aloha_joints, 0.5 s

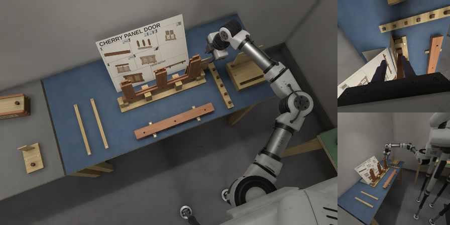R joints 58 98 -89 79 104 -82 -69, 838 -145 213, 13 17 -98, -99 1 -13, 40. Torso joints 683. Base. Camera 371 227 1228, 26 -10 -96, -35 -94 0
[1.004, 1.703, -1.555, 1.375, 1.812, -1.424, -1.207, 0.36, 0.683, 0.000, 0.000, 0.000]

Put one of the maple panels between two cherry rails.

[0.969, 1.628, -1.623, 1.355, 1.744, -1.350, -1.197, 0.36, 0.683, 0.000, 0.000, 0.000]
